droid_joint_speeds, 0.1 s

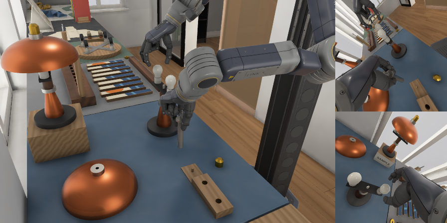R joints 19 44 -79 98 10 -87 64, 477 0 1028, 0 0 -100, 100 3 0, 51, tips 15 14 124, 24 80 125, 6 80 125, -10 42 60, -22 40 55. L joints 62 43 -68 69 76 -84 -85, 466 282 944, 0 0 -100, -19 98 0, 10, tips 15 -35 124, 24 -59 125, 6 -60 125, -9 -41 58, -21 -41 52. Torso joints 751. Base. Camera 643 876 1348, -20 -84 -51, -97 22 0

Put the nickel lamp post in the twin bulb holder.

[0.58, -0.13, -0.20, 0.56, 0.00, -0.19, -0.19, 0.43, 0.000, 0.000, 0.000, 0.000, 0.000, 0.000, 0.000, 0.000, 0.000, 0.000, 0.006, 0.020, 0.003, -0.004, 0.016, -0.33, 0.20, 0.14, 0.34, -0.02, 0.15, 0.99, 1.00, 0.000, 0.000, 0.000, 0.000, 0.000, 0.000, 0.000, 0.000, 0.000, -0.009, -0.016, -0.014, 0.000, 0.000, 0.000, 0.003, 0.000, 0.000, 0.00]
